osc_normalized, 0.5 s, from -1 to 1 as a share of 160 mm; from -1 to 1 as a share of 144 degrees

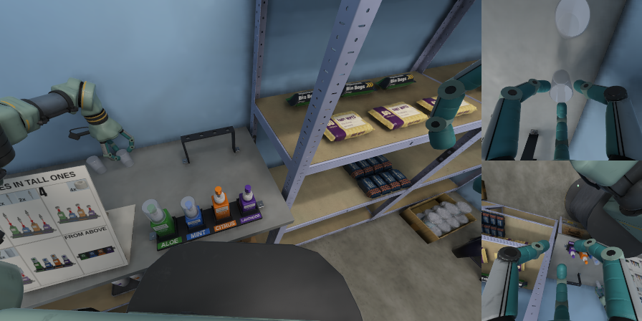R 228 -219 1315, 0 0 -100, -8 100 0, 45, tips 0 -31 147, 26 15 146, -26 15 146. L 582 477 920, 0 0 -100, 51 86 0, 41, tips 0 30 145, 25 -14 145, -23 -13 145. Base. Camera 103 4 1446, 65 2 -76, 4 -100 0

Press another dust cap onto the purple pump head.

[0.000, 0.000, 0.000, 0.000, 0.000, 0.000, 0.37, 0.000, 0.000, 0.000, 0.000, 0.000, 0.000, 0.000, 0.000, 0.000, 0.004, -0.002, 0.017, 0.000, 0.000, 0.000, 0.75, 0.000, -0.141, -0.074, -0.167, 0.099, -0.113, 0.172, 0.102, -0.120, 0.000, 0.000, 0.000]
